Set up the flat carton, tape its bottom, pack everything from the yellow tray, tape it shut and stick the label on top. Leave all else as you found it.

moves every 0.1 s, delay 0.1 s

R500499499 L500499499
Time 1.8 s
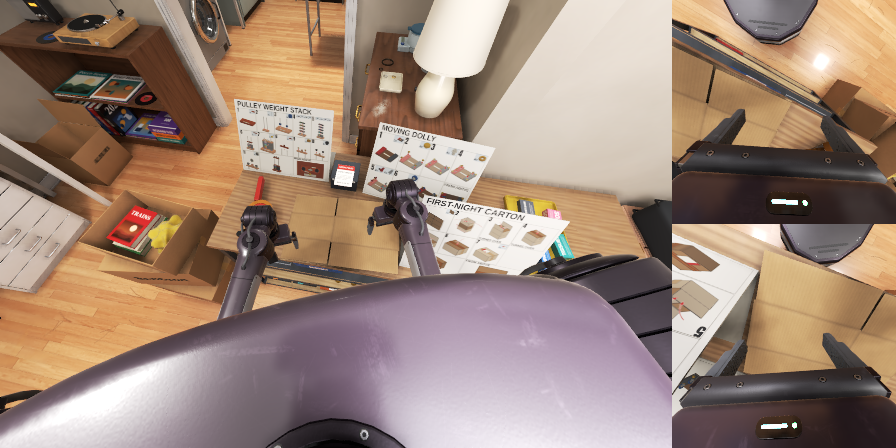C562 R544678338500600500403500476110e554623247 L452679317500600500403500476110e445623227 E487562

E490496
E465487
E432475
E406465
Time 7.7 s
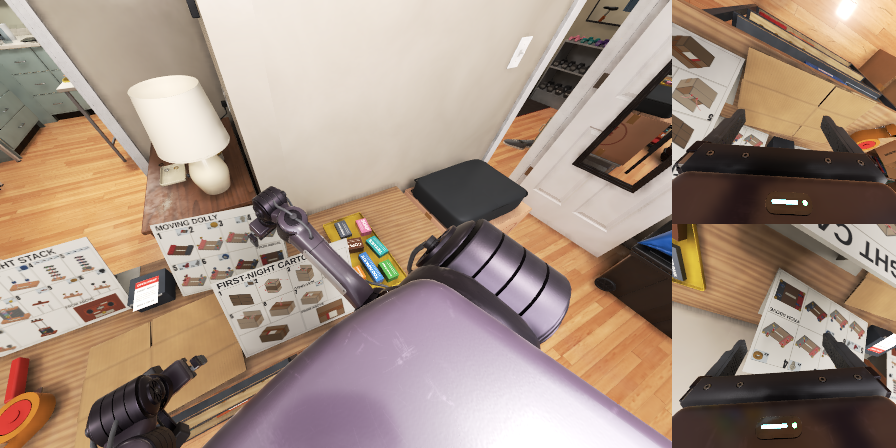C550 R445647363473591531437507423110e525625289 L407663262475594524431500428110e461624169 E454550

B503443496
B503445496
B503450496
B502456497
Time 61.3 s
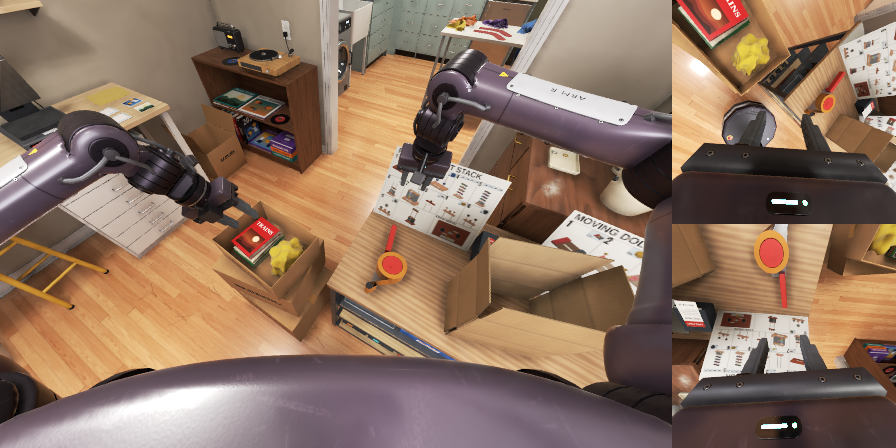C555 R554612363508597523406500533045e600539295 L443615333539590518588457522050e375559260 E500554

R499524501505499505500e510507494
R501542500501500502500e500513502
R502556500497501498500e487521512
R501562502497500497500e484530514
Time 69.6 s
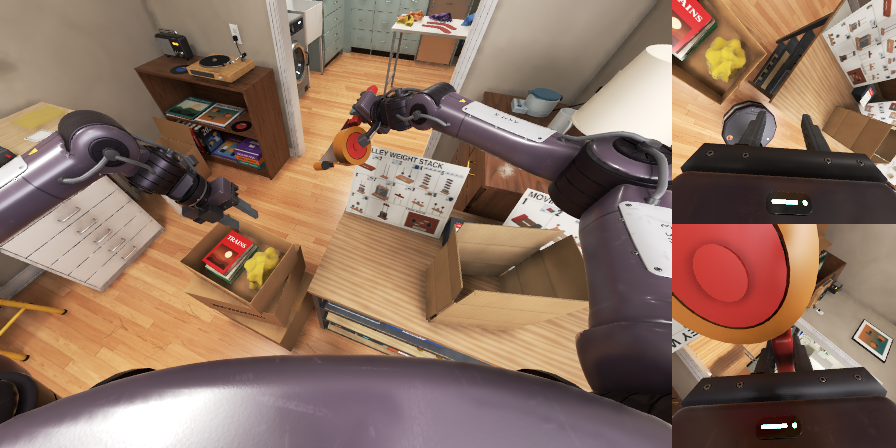C555 R514591417459547578427432503022e592551300 L443615333539590518588457522050e376559263 E500554

B511496429
B511495425
B512495422
B512495421
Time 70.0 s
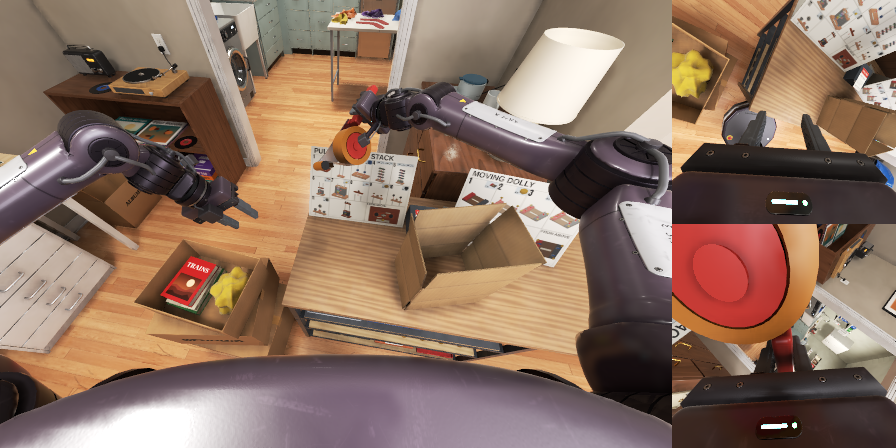C555 R514591417459547578427432503022e593551300 L444615333539590518588457522050e377559264 E500554

R502498497499500500500 B512495420
B512495420
B512495421
B511495424
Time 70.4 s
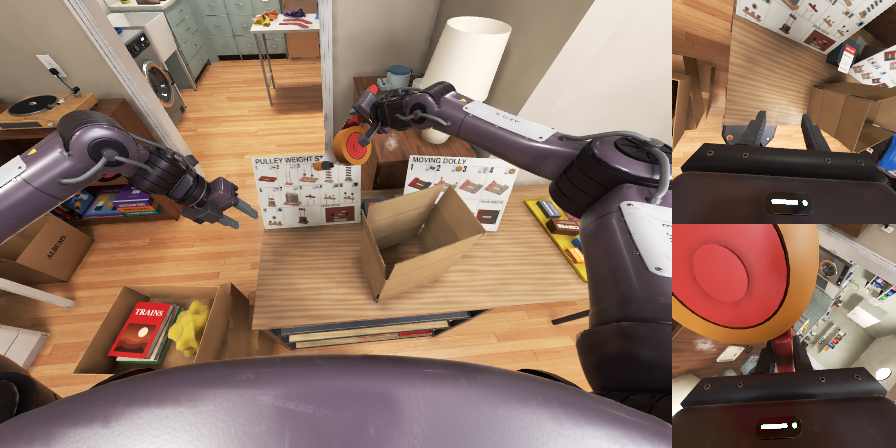C555 R514591417459547578427432503022e592551300 L443615333539590518588458522050e376559264 E500554

B510495428
B510496432
B510496437
B509497443
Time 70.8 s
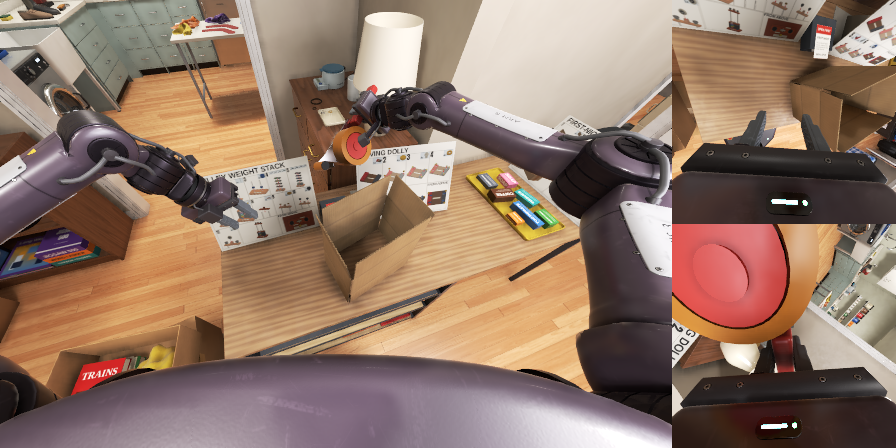C555 R514591417459547578427432503022e591551300 L443615333539590518588458522050e376559263 E500554

R500498498 B507497450
B506498457
B505498466
B504498474
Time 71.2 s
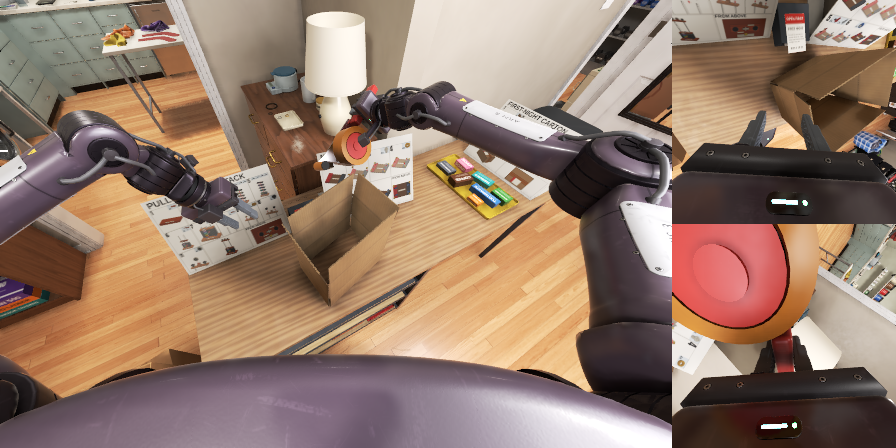C555 R514591417459547578427432503022e590551301 L443615333539590518588458522050e375559261 E500554

B503499483
B502500492
hold
hold
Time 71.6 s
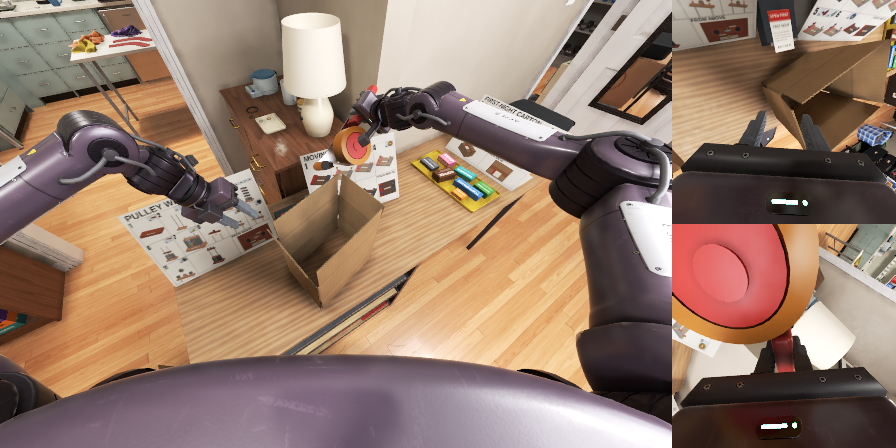C555 R514591417459547578427432503022e589551302 L443615333539590518588458522050e374559259 E500554

hold
hold
hold
R504485495499499499500
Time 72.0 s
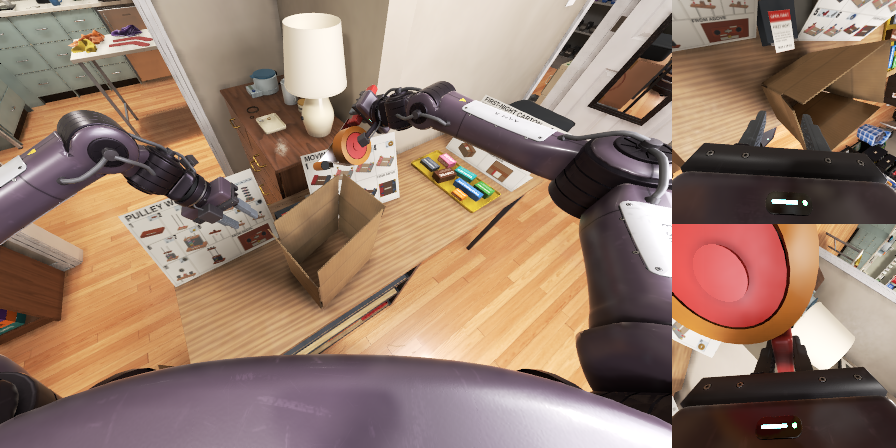C555 R514591417459547578427432503022e589551302 L443615333539590518588457522050e375559259 E500554

R508474488499497496500
R519479470500493491500
R531494453500488485500e536486477
R539505448500484481500e539485470
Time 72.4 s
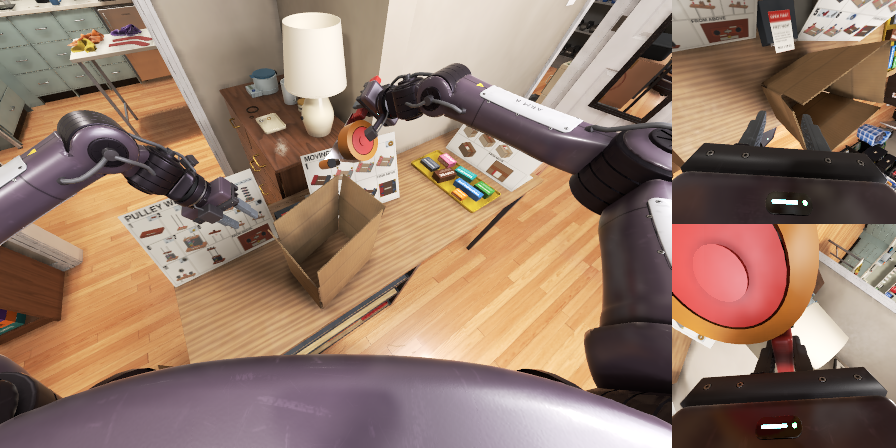C555 R520585408458551575420440496022e601545295 L443615333539590518588457522050e375559259 E500554

R541512449501482480500e535489469
R540519452501479479500e532495468
R539523454502477479500e528499469
R537525457503476480500e524501470
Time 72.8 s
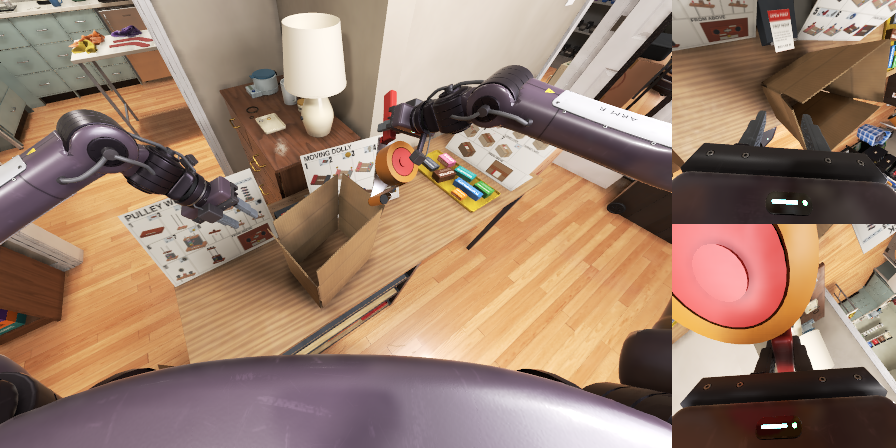C555 R537590387456562564410468469022e615542281 L443615333539590518588458522050e374559260 E500554

R536529459503475480500e519501473
R535531463503473481500e514502478
R532534466504473482500e510504483
R529539470504473482500e507505489
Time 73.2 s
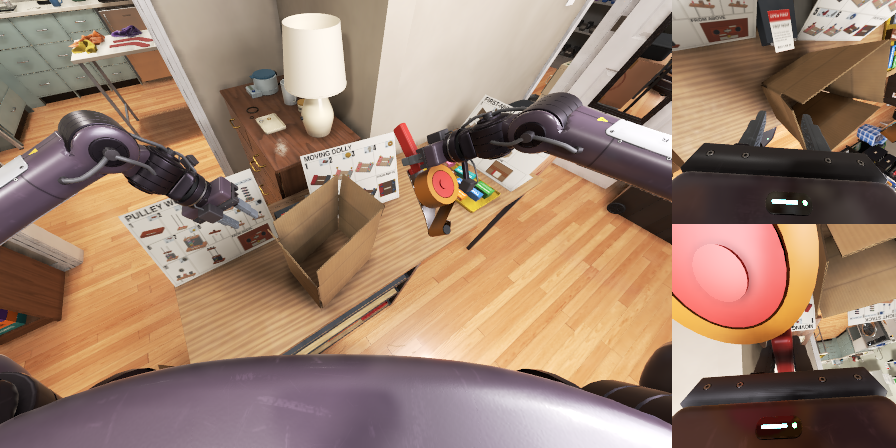C555 R552604371453572551424496435022e623543269 L443615333539590518588458522050e375559260 E500554

R526544473503472483500e502502497
R521546476503472484500
R517548479503472484500
R512550481502472484500
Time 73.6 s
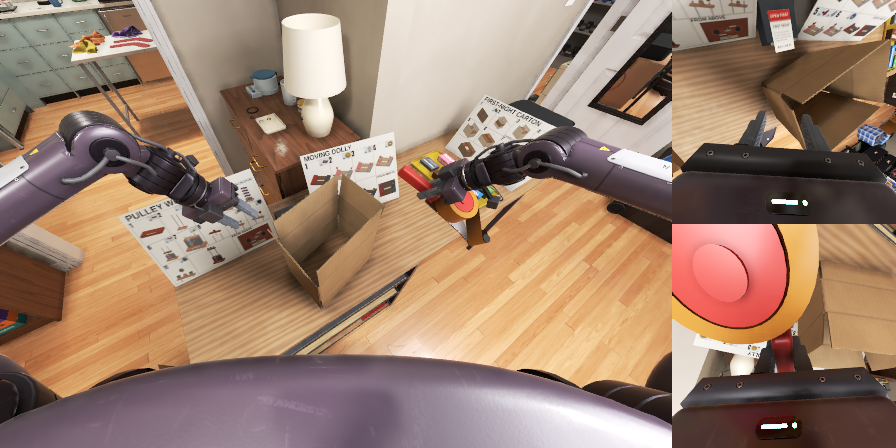C555 R563624360452580535460516410022e623545269 L443615334539590518588458522050e374559260 E500554

R509553482502471485500
R506555484501471485500
R503557486500471486500
R501558487498471486500e470520538
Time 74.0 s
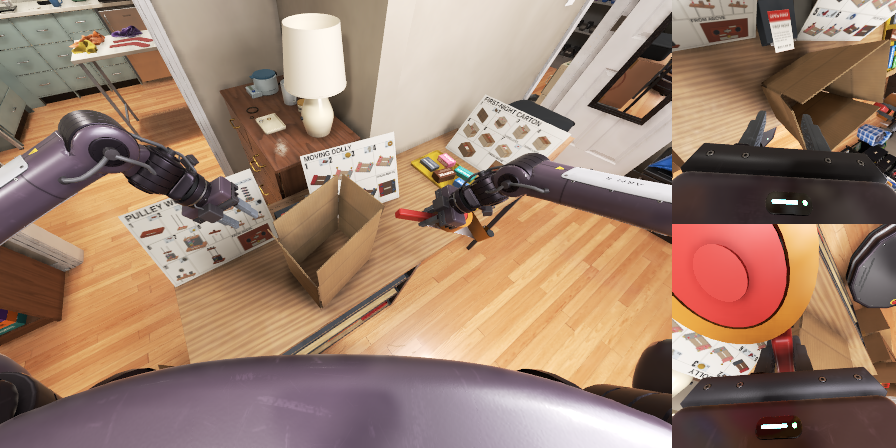C555 R566649354458589516507521403022e616549281 L443615334539590518588458522050e374559260 E500554

R500559488496472486500e463527539
R498560489495473488500e456532537
R498559491494475489500e448537533
R500557492494479490500e444543525
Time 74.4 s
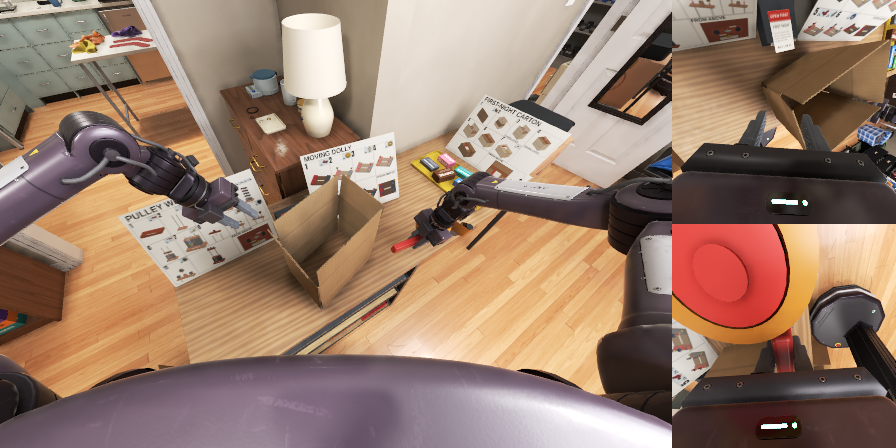C555 R566676349471595493551509414022e597564296 L443615333539590518588458522050e374559260 E500554

R500552495496484493500e443547515
R500544497499491496500e451544505
R501534498501497497500
R503518499
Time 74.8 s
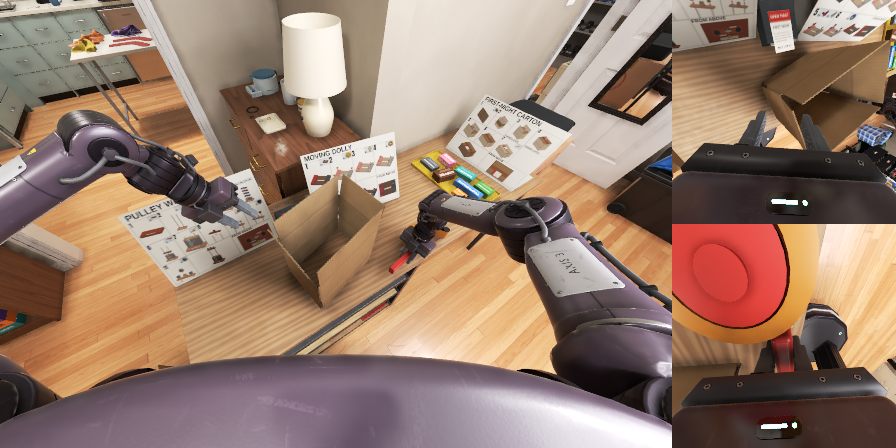C555 R566699346481596481568499426022e576582299 L443615333539590518588458522050e375559259 E500554

hold
hold
R501499498
R501500498501501500523 L502499499
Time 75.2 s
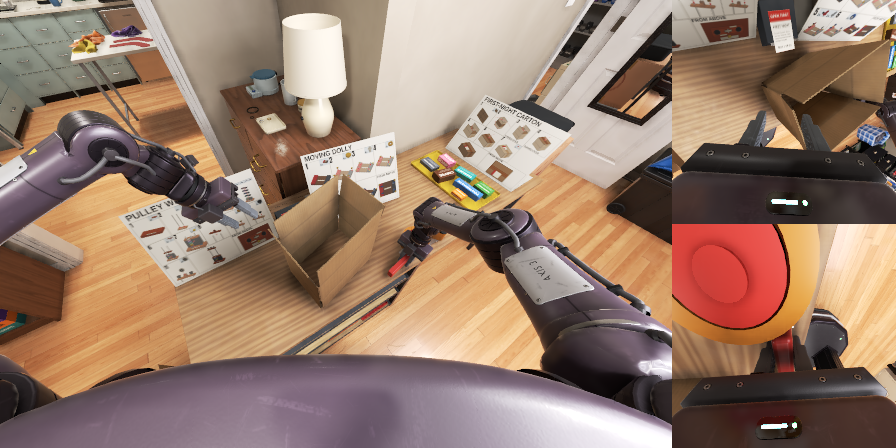C555 R566702347482597483568500426022e575584299 L443615333539590518588458522050e375559260 E500554

L506498496500498500500
L510498493501495500500
L512498491501494501500
R501497498 L514497491501494500500
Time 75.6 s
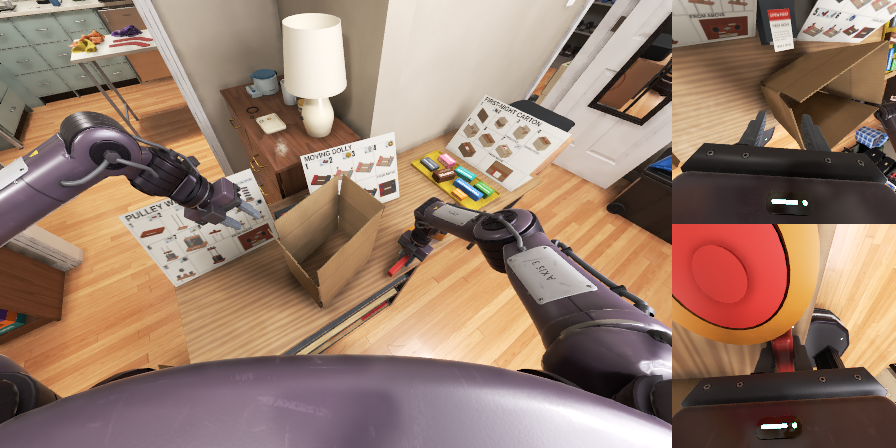C555 R566702347481597484567500426022e576583299 L446615332538590521587458526050e375559259 E500554

R501484498 L520498490502491498500
R501466500501499500500 L524500489502488497500
R500450502506492500500 L525499488501487496500
R497444503511485501500e545458491 L524499488501488495500
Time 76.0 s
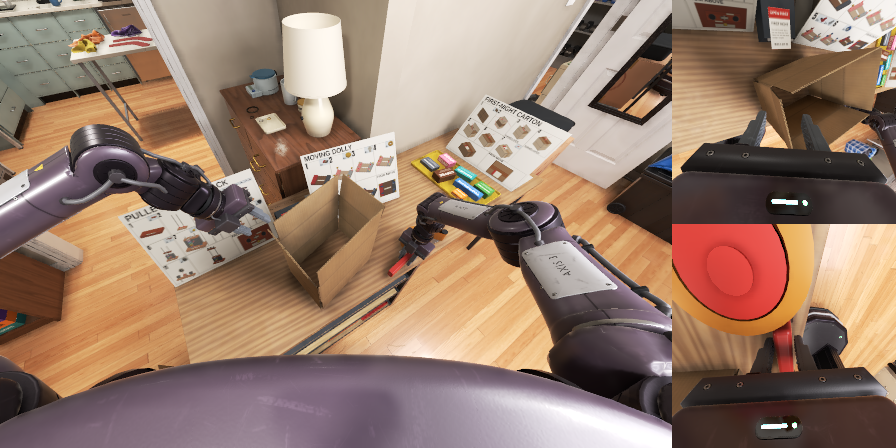C555 R566692347482597484569501428043e588571299 L455615328537589528581454538050e375560259 E500554

R495439508514479500500 L522502488499489499500
R491438512516474498500 L521504488495489505500e516506535
R488439517515470496500 L520505489493490507500e525502545
R485442520512467494500 L518505489492491508500e526496544
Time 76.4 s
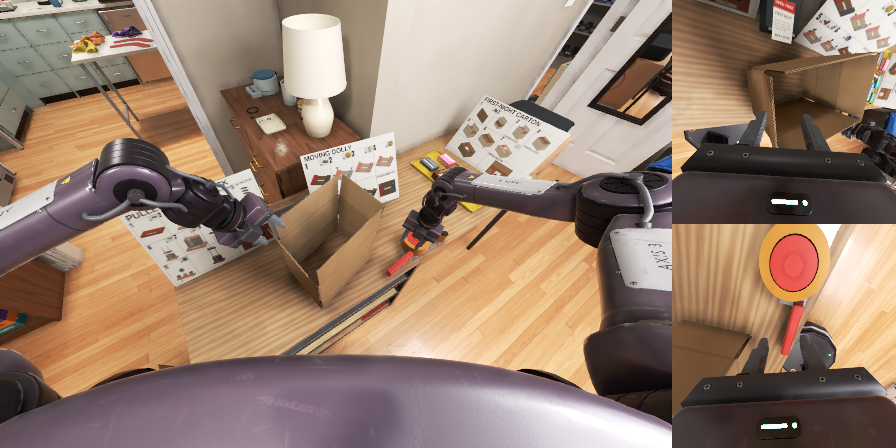C554 R563666353486599502589513457045e601553296 L464616324530590530573458553050e380562272 E500554

R480443522510465494500 L512506491494493508500e523488536
R476444521507464496500 L505506494496496507500e517480525
R471446520503463499500 L502506494496498507500e514481520
R465449519501464503500 L501505495496499507500e516482519
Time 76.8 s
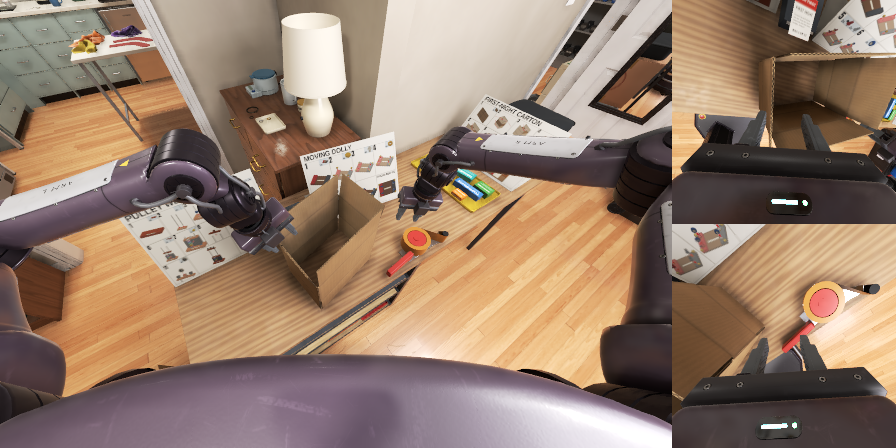C555 R554640362490599509599509512045e594537298 L469619320517595524572471563050e388555283 E500554

R457454515499466507500 L500504497498499505500e510487512
R451458510498470511500
R454473500499477511500
R463489489499485509500
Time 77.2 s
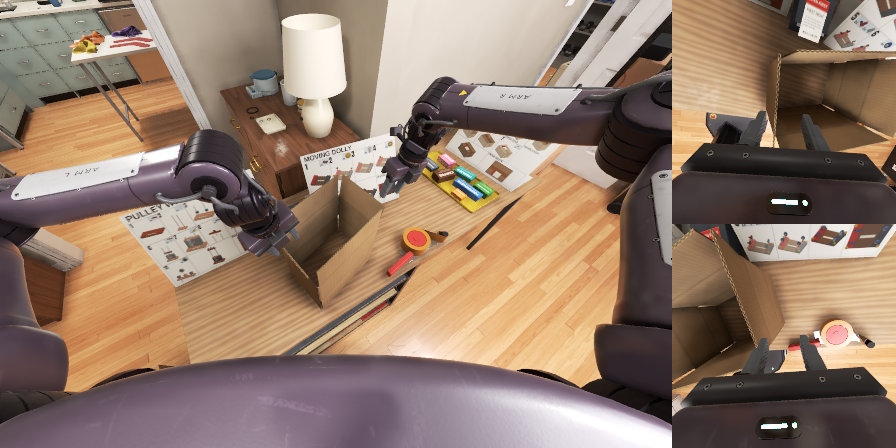C555 R535622368475597500580520556045e583531302 L469621319511597522573477564050e391552286 E500554

R478498488499493506500
R493500494
hold
hold
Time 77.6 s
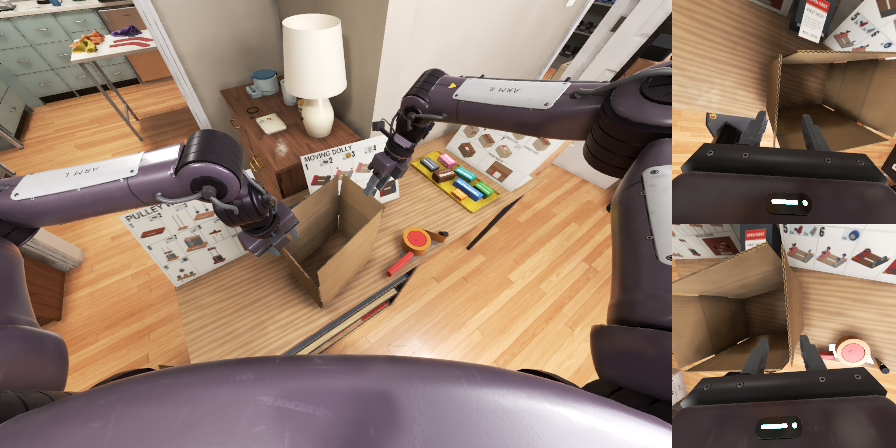C555 R527621365469595496572526564045e583531302 L469621319511597522573477564050e391552287 E500554

R500505500 L499508500499500500500e502498501
R500512500 L498518500e500497500
R500520500 L499526500499500501500e502498503
R500524500 L500530499e504498505
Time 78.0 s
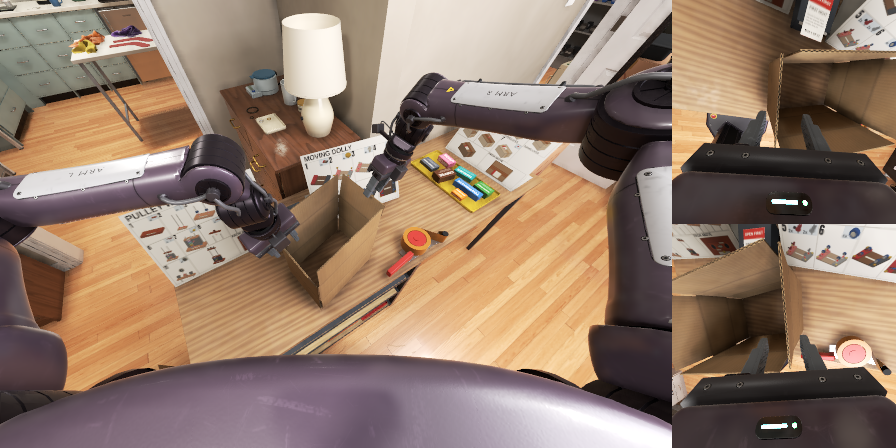C555 R527625366469595496573526564045e582534303 L469626320511597521573478565050e392551287 E500554

R500521499501500500500 L500528499e504498504
R501515498 L500520499e502502503
R501506498 L500508498e501502501
hold
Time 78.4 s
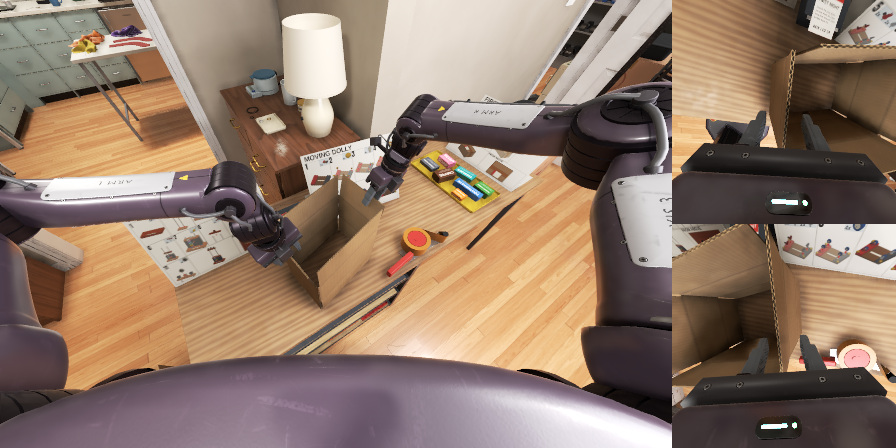C555 R526633366469595496573526564045e582538304 L469637319510597520573479565050e393551287 E500554

R500499498
L501499499
hold
hold
